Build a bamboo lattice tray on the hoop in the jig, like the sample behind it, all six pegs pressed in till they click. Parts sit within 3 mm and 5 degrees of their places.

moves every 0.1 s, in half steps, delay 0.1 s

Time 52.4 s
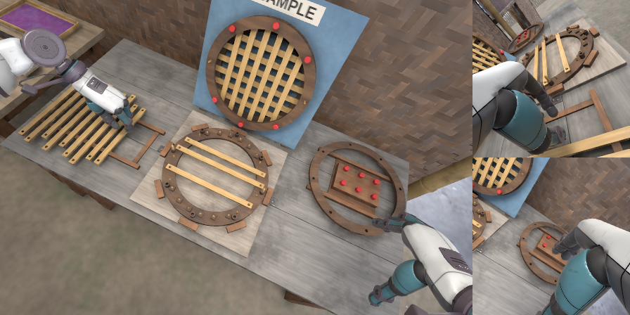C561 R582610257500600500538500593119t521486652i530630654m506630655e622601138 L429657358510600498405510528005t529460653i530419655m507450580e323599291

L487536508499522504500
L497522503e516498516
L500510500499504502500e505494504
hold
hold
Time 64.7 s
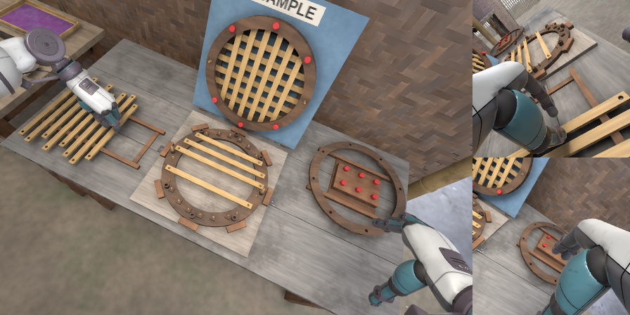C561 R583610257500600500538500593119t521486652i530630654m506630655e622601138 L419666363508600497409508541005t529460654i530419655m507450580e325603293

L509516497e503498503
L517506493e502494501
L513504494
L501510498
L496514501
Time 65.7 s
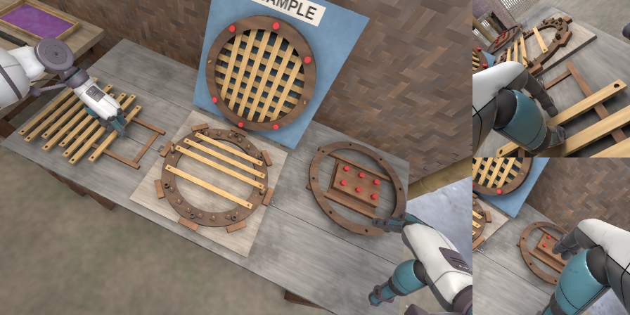C561 R583610257500600500538500593119t521486652i530630654m506630655e622600138 L421671363508600497409508541005t529460654i530419655m507450580e326604294

Lt500494500i500506500
hold
Li500506500
Lt500494500i501506500
Lt500490498
Lt500486497
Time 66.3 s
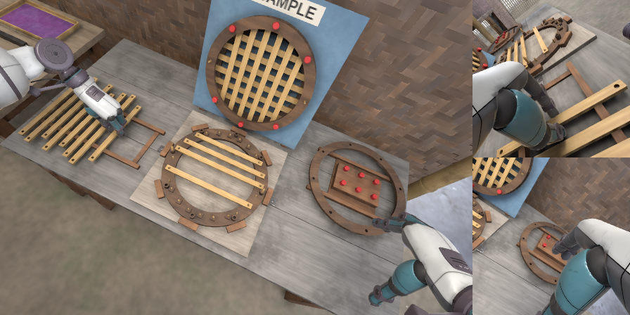C561 R583610257500600500538500593119t521486652i530630654m506630655e622600138 L421671363508600497409508541000t529456655i530423656m507450580e326604294

Lt501488497
Lt502491497i499507499
Lt501496498
hold
hold
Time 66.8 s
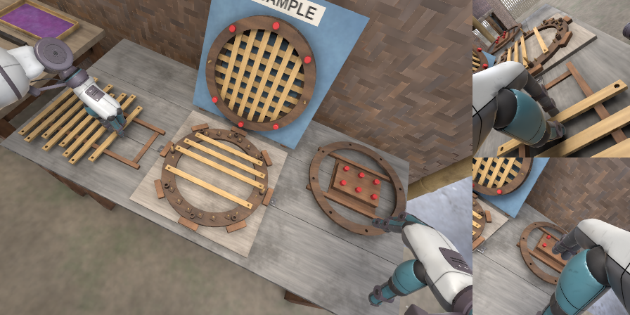C561 R583610257500600500538500593119t521486652i530630654m506630655e622600138 L421671363508600497409508541000t529454654i531421657m507450580e326604294

hold
L498480499500498500500
L500458500500494500500
L503440497500482500500
L509436492500470500500e473482472
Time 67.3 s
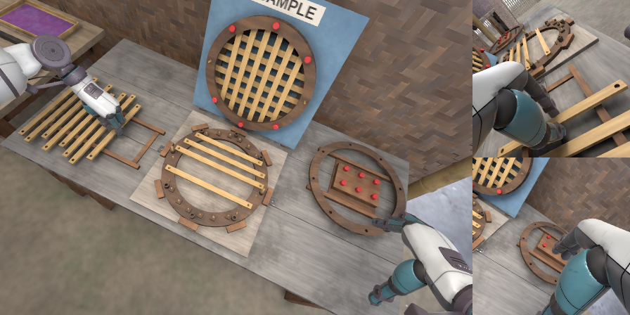C561 R583610257500600500538500593119t521486652i530630654m506630655e622600138 L420667363508600497408508539000t529455654i531422657m507450580e325603293

L517440487500462500500e469480467
L528450478501462498500
L542466467501460498500
L553480460501460498500
L561490454501460498500
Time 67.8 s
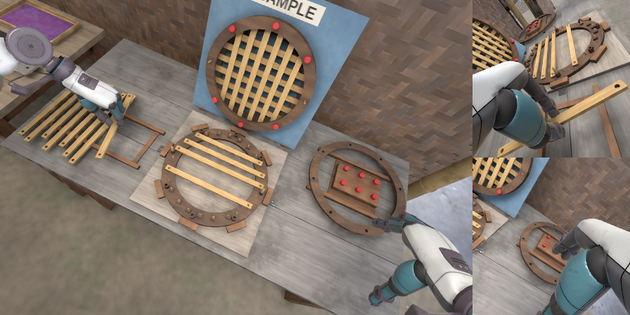C561 R583610257500600500538500593119t521486652i530630654m506630655e622600138 L426654358508600500401508509000t529455654i531422657m507450580e318600286

L566498450501460498500
L567500448500460500500
Re500502500 L568502446501460498500e501486498
L570500447501460498500
L570500447501460498500
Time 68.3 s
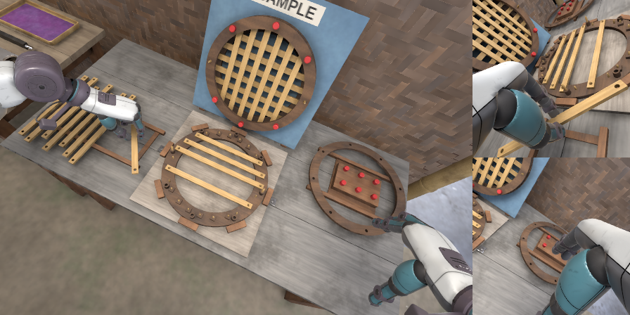C561 R583610257500600500538500593119t521486652i530630654m506630655e622601138 L443653346508600502404508473000t529455654i531422657m507450580e316599283

L570500447501460498500
L569500449501460498500
L572500447501460498500e545474544
L572500447502460501500e560468555
L572500447502460501500e570470562
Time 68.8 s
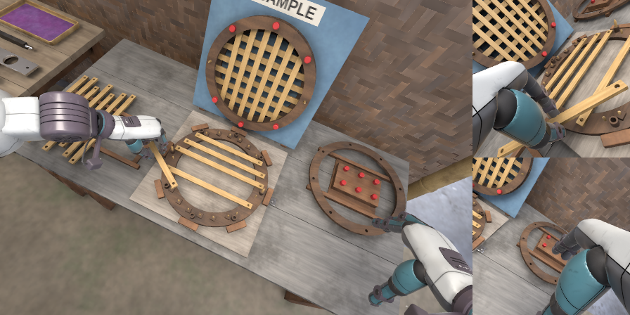C561 R582610257500600500538500593119t521486652i530630654m506630655e622601138 L460653332507600504420508441000t529455654i531422657m507450580e323594290

L569500449500460500500e582472566
L569500449501460498500e596466569
L569502449500460500500
L572500447502462501500
L573504448501466503500e640468568
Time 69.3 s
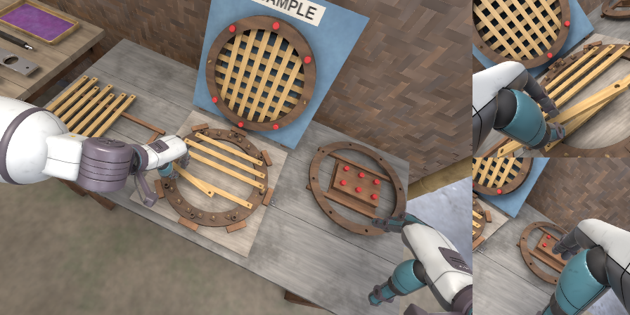C561 R582610257500600500538500593119t521486652i530630654m506630655e622601138 L478653319506600507445509417000t529455654i531422657m507450580e346586307

L574520446499478502500e637474557
L569538449
L545550464
L519550485
L503532497
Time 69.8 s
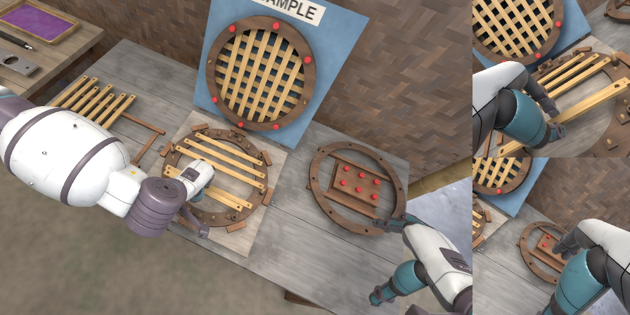C561 R583610257500600500538500593119t521486652i530630654m506630655e622600138 L495659306504600508460509409000t529455654i531422657m507450580e376583320

L498512499
hold
hold
L497504497502498501500
L496506494501496503500e510496503
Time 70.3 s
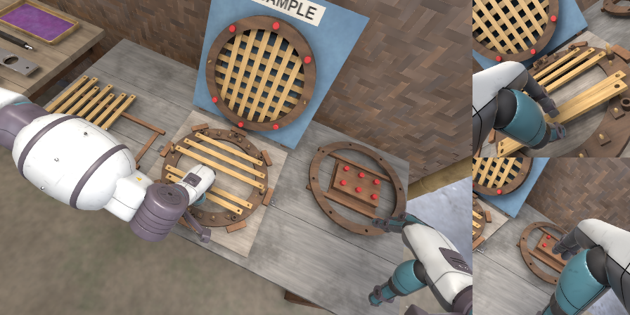C561 R583610257500600500538500593119t521486652i530630654m506630655e622600138 L495663306504600508460509409000t529455654i531422657m507450580e378586321

L497510495e510496503
L499512497e503502503
L501516498e501508504
L500516500e503508503
L500514500e503508503
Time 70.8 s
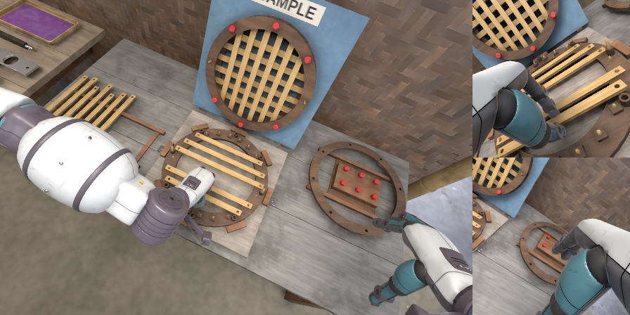C561 R583610257500600500538500593119t521486652i530630654m506630655e622600138 L494666305503600508461509408000t529455654i531422657m507450580e379586321

L500508500e502504501
hold
hold
L500500500
hold
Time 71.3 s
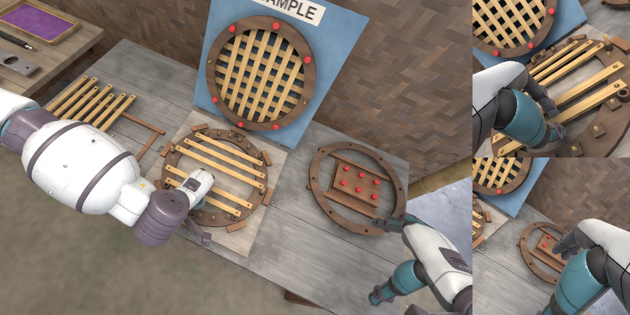C561 R583610257500600500538500593119t521486652i530630654m506630655e622601138 L494668305503600508461509408000t529455654i531422657m507450580e380588322

Lt502506500i499494500
Lt505509500i497494500
Lt506508499i497494500
Lt501504500i499494500
Lt498499500i501496500
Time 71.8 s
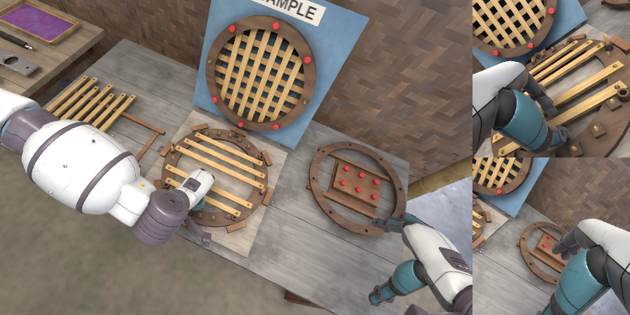C561 R583610257500600500538500593119t521486652i530630654m506630655e622601138 L494668305503600508461509408009t533463654i528417657m507450580e380588322

Lt496497501i504494500
Lt498497500
Lt499498500i504495500
hold
Li501497500
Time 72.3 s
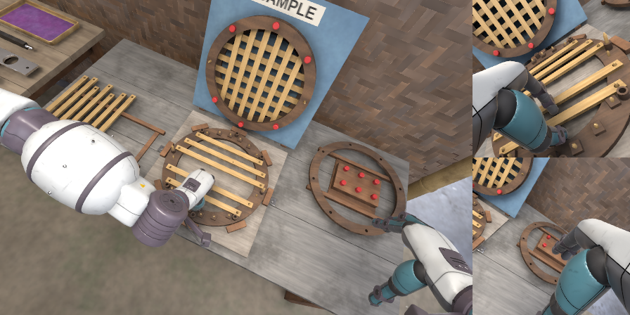C561 R583610257500600500538500593119t521486652i530630654m506630655e622601138 L494668305503600508461509408009t531461654i532413657m507450580e380588322

Li501497500
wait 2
L502476501500504500500i500497500
L499452502500508500500
L489434507500518500500t499499500e447462477
L476436515500530500500e415470464
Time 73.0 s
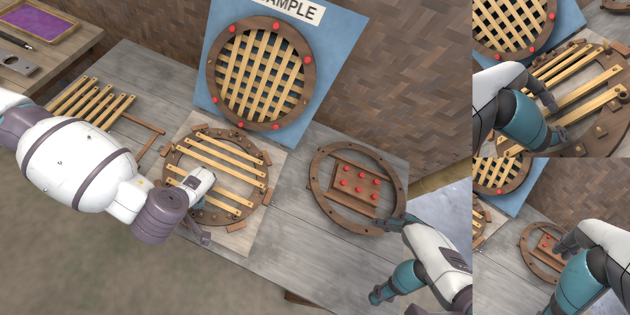C561 R583610257500600500538500593119t521486652i530630654m506630655e622601138 L495663305503600509459509409010t531460654i533411656m507450580e378585321

L457450530498536499500t499499500e381488451
L437472545498538499500t499500500e360512440
L423488557499538497500
L417498562499540497500
L415502563498540499500
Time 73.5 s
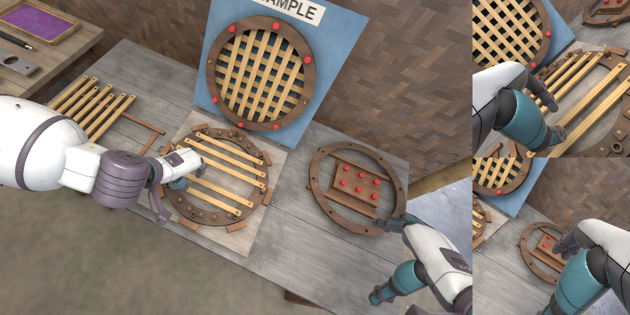C561 R583610257500600500538500593119t521486652i530630654m506630655e622601138 L483653314505600507434509426009t529460654i533410656m507450580e349584308

L415502563498538499500e395532422
L415502563498538499500e408530426
L414502565499538497500e428532435
L414502565498538499500e444528446
L414502565498538499500e457524457
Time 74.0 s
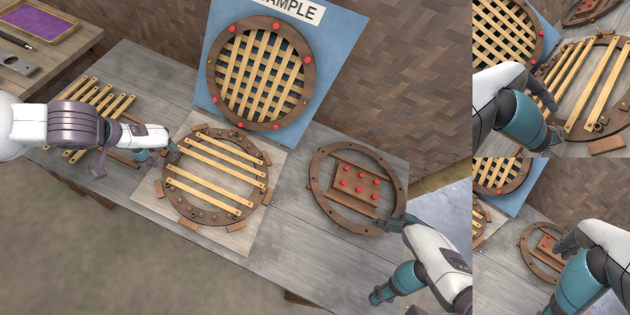C561 R583610257500600500538500593119t521486652i530630654m506630655e622601138 L461653330507600505412509453009t529460654i533410656m507450580e323593290

L415504563500538500500e471522467
L417504564500538500500
L417502562499538502500
L417502562497538501500
L415504563497540501500
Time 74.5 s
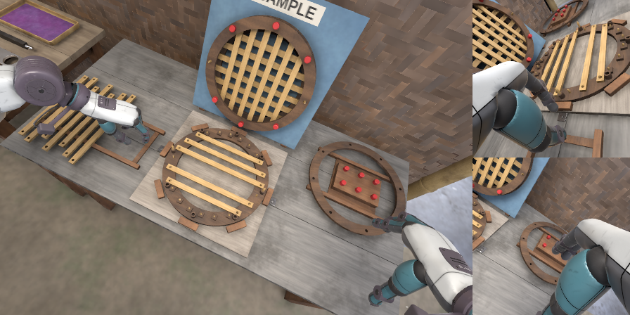C561 R583610257500600500538500593119t521486652i530630654m506630655e622601138 L440653346509600502402509485009t529460654i533410656m507450580e315599282

L415504561499540502500e516500516
L422506559499540504500e522494524
L428512555499538504500e528494532
L439526546499538504500e533500536
L450536537499536504500e533502536
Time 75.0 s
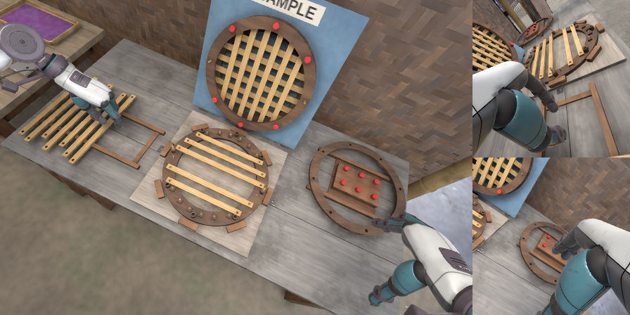C561 R582610257500600500538500593119t521486652i530630654m506630655e622601138 L419654361510600499402510520009t529460654i533410656m507450580e318600286

L469544524499528504500e529502533
L486542512499520504500
L497528503499512504500
hold
hold
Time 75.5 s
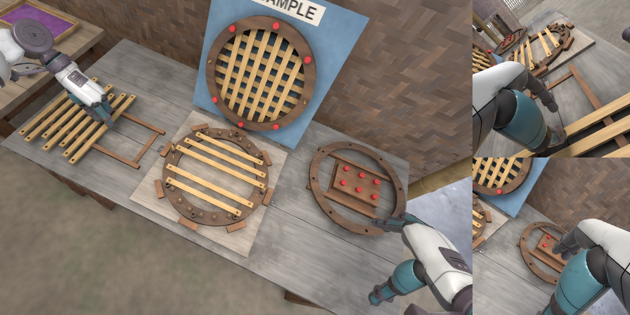C561 R583610257500600500538500593119t521486652i530630654m506630655e622601138 L412663367509600496409510541009t529460654i533410656m507450580e324601292

hold
Li498509499
Li497510499
hold
Li499504499
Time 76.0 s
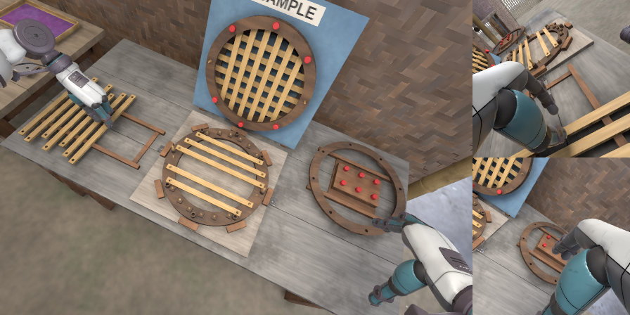C561 R583610257500600500538500593119t521486652i530630654m506630655e622601138 L412663367508600496409509541006t529460654i531417656m507450580e325601293

hold
hold
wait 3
L498512499
L496522499
L496528501
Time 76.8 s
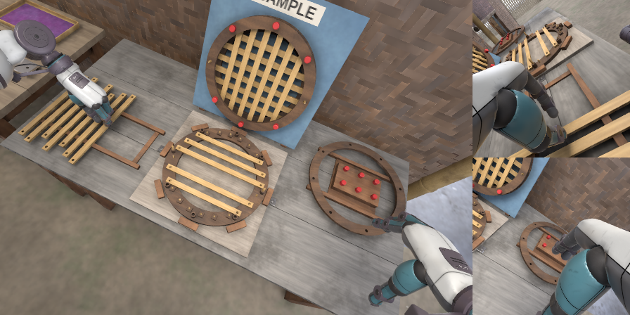C561 R583610257500600500538500593119t521486652i530630654m506630655e622601138 L412665366508600496409509541004t529460654i530421655m507450580e325601293

L500526500
L509518497
L515508492
L510502495
L503506499
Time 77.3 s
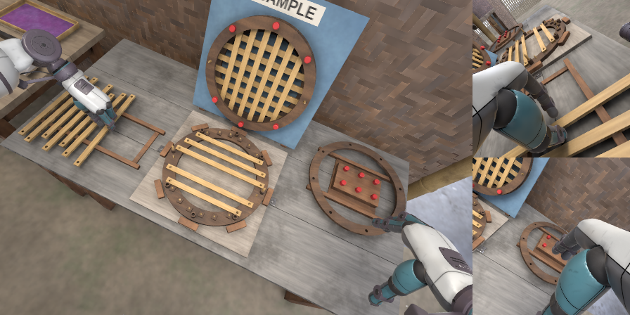C561 R583610257500600500538500593119t521486652i530630654m506630655e622601138 L413669366508600496409509541004t529460654i530421655m507450580e325603293

L497510501
L497514501
L497510501
hold
hold
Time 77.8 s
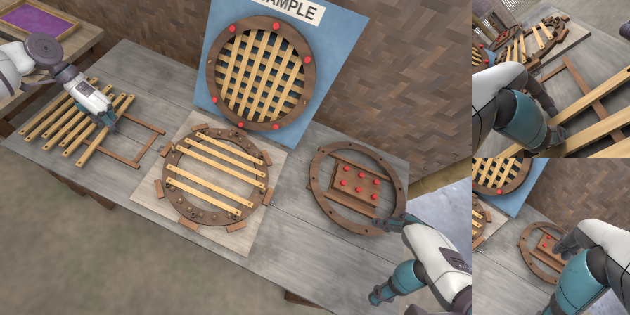C561 R583610257500600500538500593119t521486652i530630654m506630655e622601138 L413672366508600496409509541004t529460654i530421655m507450580e325603293

Lt499494500i500506500
hold
Lt500494500i500506500
Lt500491498i500506500
Lt499488497
Lt500488497
